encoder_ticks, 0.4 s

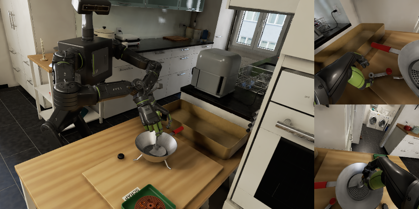R joints 82 51 -87 110 41 -85 117, 558 -251 989, 28 19 -94, 64 -76 3, 9, tips 15 35 123, 24 59 125, 5 59 124, -10 42 56, -22 42 51. L joints 75 6 -97 88 32 -87 129, 532 -62 896, 21 -27 -94, -84 -55 -3, 42, tips 15 -18 124, 23 -76 125, 6 -76 125, -10 -41 66, -21 -39 60. Torso joints 447. Base. Camera 766 -1016 1527, -25 86 -45, 94 33 10
2979,2633,1058,3296,2513,1078,3379,9,15,35,123,24,59,125,5,59,124,-10,42,56,-22,42,51,2900,2114,949,3053,2411,1060,3512,42,15,-18,124,23,-76,125,6,-76,125,-10,-41,66,-21,-39,60,447,0,0,2048

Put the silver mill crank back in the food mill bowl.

2967,2632,1054,3295,2501,1084,3386,0,16,48,119,23,52,122,6,53,122,-10,43,55,-22,42,51,2900,2115,949,3053,2411,1060,3512,43,15,-18,124,23,-76,125,7,-76,125,-10,-41,66,-21,-39,60,447,0,0,2048
